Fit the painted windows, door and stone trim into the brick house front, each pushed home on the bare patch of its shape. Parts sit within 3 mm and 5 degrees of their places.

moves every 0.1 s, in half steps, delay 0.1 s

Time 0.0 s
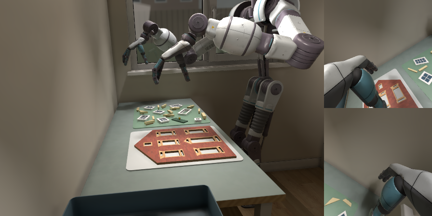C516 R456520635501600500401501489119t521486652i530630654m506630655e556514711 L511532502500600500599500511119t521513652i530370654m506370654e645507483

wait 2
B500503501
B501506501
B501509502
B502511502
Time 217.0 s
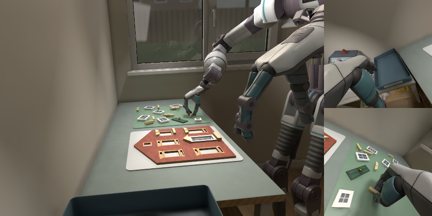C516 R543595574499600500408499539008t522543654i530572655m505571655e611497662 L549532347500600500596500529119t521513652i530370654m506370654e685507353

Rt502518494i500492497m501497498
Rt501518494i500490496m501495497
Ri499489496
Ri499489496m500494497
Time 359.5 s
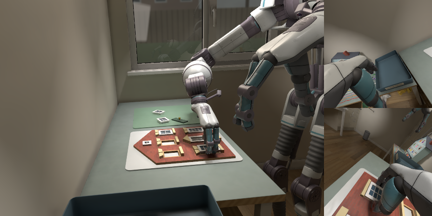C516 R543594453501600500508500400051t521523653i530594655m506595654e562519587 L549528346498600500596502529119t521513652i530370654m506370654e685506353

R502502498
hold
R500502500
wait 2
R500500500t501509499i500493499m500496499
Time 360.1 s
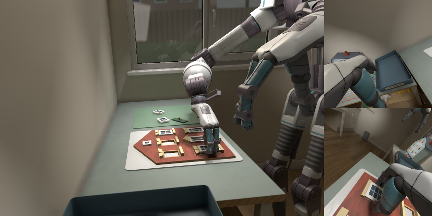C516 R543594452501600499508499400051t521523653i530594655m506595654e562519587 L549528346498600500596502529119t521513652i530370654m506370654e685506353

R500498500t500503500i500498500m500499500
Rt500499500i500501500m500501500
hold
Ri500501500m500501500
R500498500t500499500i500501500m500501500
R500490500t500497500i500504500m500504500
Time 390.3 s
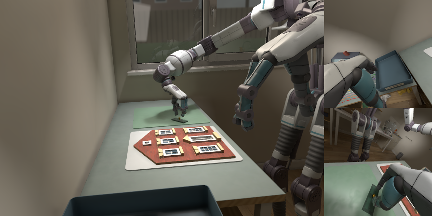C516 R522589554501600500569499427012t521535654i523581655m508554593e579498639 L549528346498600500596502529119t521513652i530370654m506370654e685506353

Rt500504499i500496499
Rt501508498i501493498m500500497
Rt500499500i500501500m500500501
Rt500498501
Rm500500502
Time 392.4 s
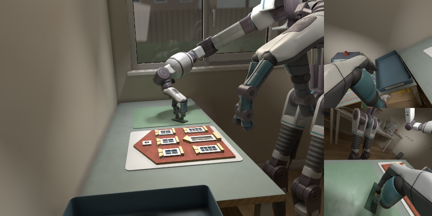C516 R522594554501600500569499427002t522543653i524576655m509555593e579500637 L549528346498600500596502529119t521513652i530370654m506370654e685506353

Rt500504500i501496500
Rt500505500i500498500
Rt500503499i500498499m500500499
Rt500506498i500494498m500500496
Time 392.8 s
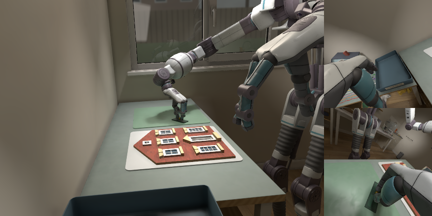C516 R522594554501600500569500427000t522545654i524574655m509555593e579500637 L549528346498600500596502529119t521513652i530370654m506370654e685506353

Ri501493498
Rt501507498i501492498m500500496
Ri501493498m500500496
Rm500500496
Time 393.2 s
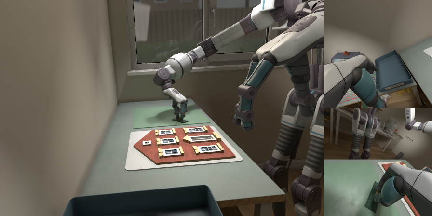C516 R522594554501600500569500427000t521546653i524573655m509555589e579500637 L549528346498600500596502529119t521513652i530370654m506370654e685506353

R500496500m500500496
R500482500
R501466496m500500496
R506454480500494498500
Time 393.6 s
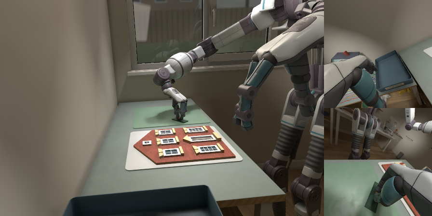C516 R522593554501600500569500427000t521546653i524573655m509555584e579500638 L549528346498600500596502529119t521513652i530370654m506370654e685506353

R512452461500486498500m500500496
R517466431500476498500e467502464
R521484409500468500500m500501497e458514442
R524496396500464500500e453524426
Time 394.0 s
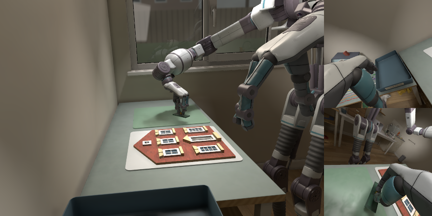C516 R524584547501600500575499434000t521546653i524573655m509555580e576498635 L549528347498600500596502529119t521513652i530370654m506370654e685506353

R524498396500464500500e456524420
R525500398500464498500e456524413
R525500398500464498500e458524411
R525500398500466500500e459522407
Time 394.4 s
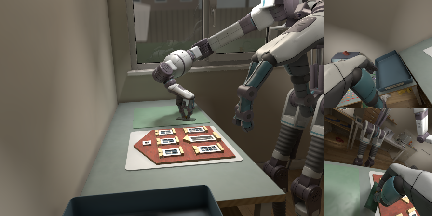C516 R529584526501600500589499455000t521546653i524573655m509556578e567503620 L549528346498600500596502529119t521513652i530370654m506370654e685506353

R526504398502466500500e462520404
R524498396500464500500e465514399
R526498396500464500500e468512394
R526502398500464500500e474512391
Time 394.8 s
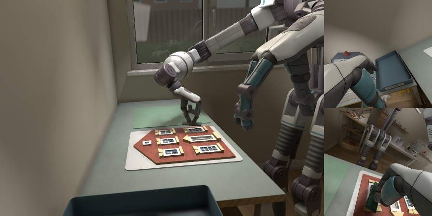C516 R534584505502600500598498479000t521546653i524573655m509556578e559507600 L549527346498600500596502529119t521513652i530370654m506370654e685506353

R523500401500466500500e478508390
R522506413500470500500e484508401
R517514431500476500500e490508420
R511518459500486500500
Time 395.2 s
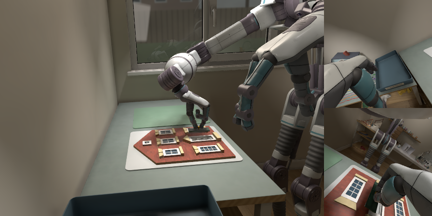C516 R539584485502600501600498503000t521546653i524573655m509556578e554509578 L549528346498600500596502529119t521513652i530370654m506370654e685506353

R504516481500494500500
R501512496
hold
R500500500498500502500
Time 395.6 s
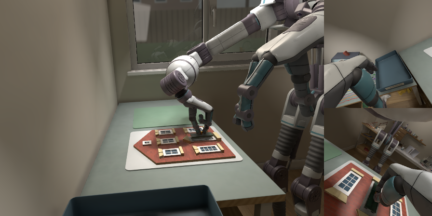C516 R540587479503600501600497510000t521546653i524573655m509556578e554511571 L549528346498600500596502529119t521513652i530370654m506370654e685506353

hold
hold
hold
hold
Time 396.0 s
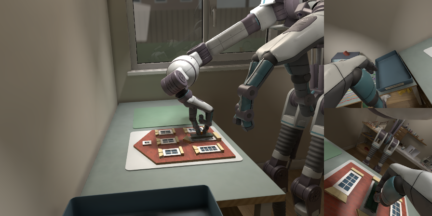C516 R540587479502600501600498510000t521546653i524573655m509556578e554510571 L549528346498600500596502529119t521513652i530370654m506370654e685506353

R500502500502500498500
R501504496513498495500
R502508491523498493500
R502508489523498493500
R501508494515500495500
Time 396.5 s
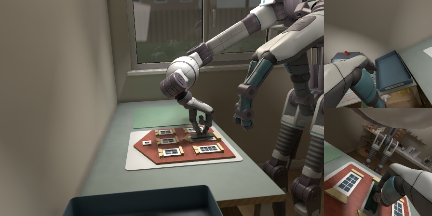C516 R540588479505600508599495510000t521546653i524573655m509556578e553510565 L549528347498600500596502529119t521513652i530370654m506370654e685506353

R500506498508500498500
R498504500
R498504502
R496502501500500502500
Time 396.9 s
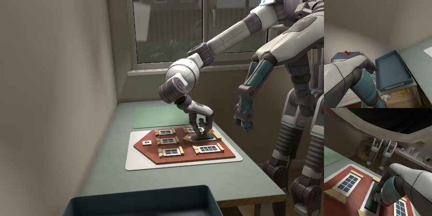C516 R540589479507599515599492510000t521546653i524573655m509556578e554511560 L549528346498600500596502529119t521513652i530370654m506370654e685506353

R498502498499500506500
R501502496498498511500
R505504495
R503502495499500504500
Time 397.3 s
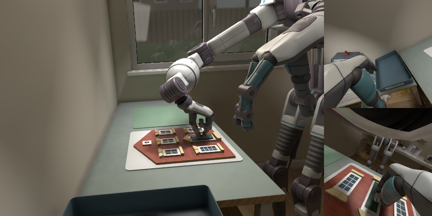C516 R540590478503599515599495510000t521546653i524573655m509556578e553511561 L549528346498600500596502529119t521513652i530370654m506370654e685506353

R502502500492500500500
R501504504485500499500
R500506508481500498500
R500506508483500498500
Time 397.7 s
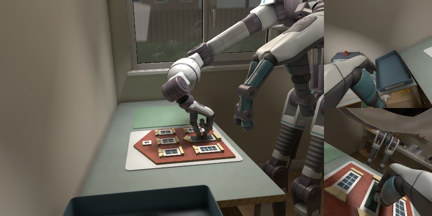C516 R540591478502599510599497511000t522546653i524573655m509556578e554511564 L549528346498600500596502529119t521513652i530370654m506370654e685506353

R499508506487500499500
R501508504
R500508502
hold
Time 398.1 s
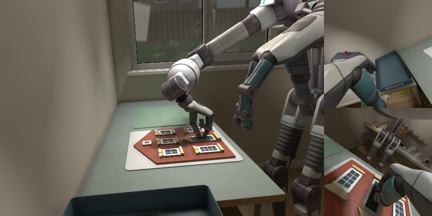C516 R540592479502600501599498511000t522546653i524573655m509556578e555513569 L549528347498600500596502529119t521513652i530370654m506370654e685506353

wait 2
R500500500t500504499i500496499
Rt500501500i500499500
R500500500t500499500i500501500
hold
Rt500499500i500501500
R500500500t500499500i500501500
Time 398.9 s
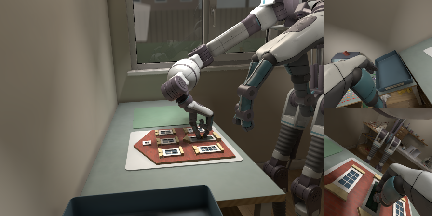C516 R540592479502600501599497511001t521544654i524574655m509556578e555513569 L549528346498600500596502529119t521513652i530370654m506370654e685506353

R500494500t500495500i499505500
R500488500t501497500i500502500m500500502
R500474500t500495500i499504500e492484508
R500460500t500494500i499505500m500499509e490478510
R494440499t500491500i499509500m500499505e486472511
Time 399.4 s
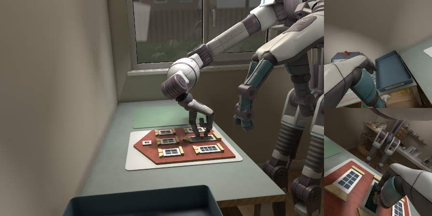C516 R541590479502600501599497511006t522540654i524578655m509556580e554512570 L549528346498600500596502529119t521513652i530370654m506370654e685506353

R489424498t500489500i499510500m500499509e486470509
R479412498500500498500t500488500i499511500m500500506e482464504
R467406497t500488500i499511500m500500506e479458498
R454412494t500488500i499511500e479456488
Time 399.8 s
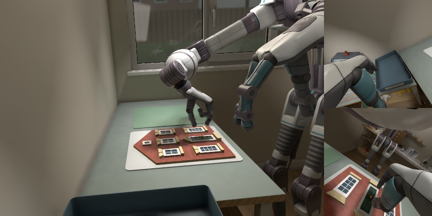C516 R538575479502600501599498511023t521529654i522589655m509554589e551505572 L549528346498600500596502529119t521513652i530370654m506370654e685506353

R447428493t500489500i499511500m500500502e475446481
R449448493t500489500i500511500e475442481
R458464495t500489500i500511500e482454484
R477486497t500488500i500511500e492480490
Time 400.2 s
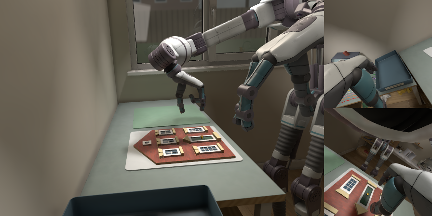C516 R528560478503600501599497511044t521515654i521603655m509554592e546494569 L549528346498600500596502529119t521513652i530370654m506370654e685506353

Rt500488500i500511500
Rt500488500i500511500
Rt500489500i500509500
Rt500489499i500510498
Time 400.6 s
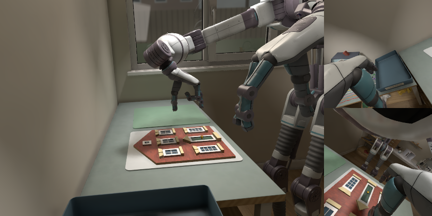C516 R525558477503600501599497511066t521500654i521618655m509554593e545492567 L549528346498600500596502529119t521513652i530370654m506370654e685506353

Rt501490498i501508498
hold
Ri500504499
Rt500499500
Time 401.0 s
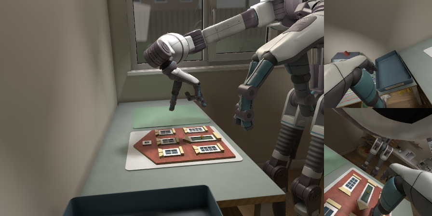C516 R525558477503600501599497511084t522487652i522628653m509554593e545492567 L549528346498600500596502529119t521513652i530370654m506370654e685506353

hold
hold
R498502500
hold
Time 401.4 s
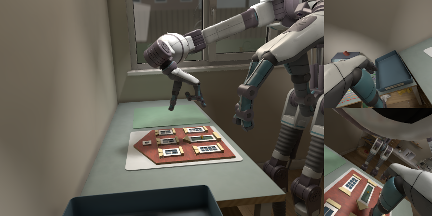C516 R525558477503600501599497511085t522486652i521628653m509554593e545492567 L549528346498600500596502529119t521513652i530370654m506370654e685506353

hold
hold
hold
hold
